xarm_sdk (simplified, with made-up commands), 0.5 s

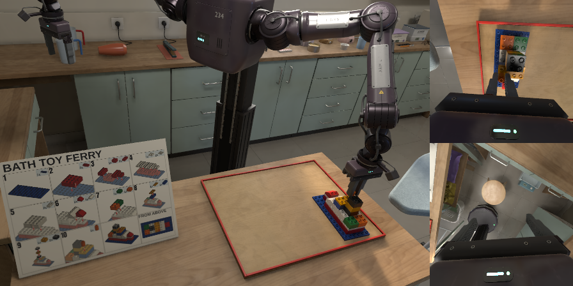R 512 -369 361, 0 0 -100, 0 -100 0, 110. L 166 646 109, 0 0 -100, 81 -59 0, 14. Base. Camera 1053 685 779, -68 -46 -57, -60 79 8
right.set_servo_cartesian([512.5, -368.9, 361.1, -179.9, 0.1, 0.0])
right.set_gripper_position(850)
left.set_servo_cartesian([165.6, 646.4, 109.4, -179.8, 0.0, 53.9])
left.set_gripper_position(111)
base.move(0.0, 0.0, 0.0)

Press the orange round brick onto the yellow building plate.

right.set_servo_cartesian([512.2, -368.6, 361.8, -180.0, 0.1, 0.0])
left.set_servo_cartesian([165.3, 646.7, 113.7, -180.0, 0.0, 53.9])
left.set_gripper_position(60)
base.move(0.1, 0.0, 0.0)
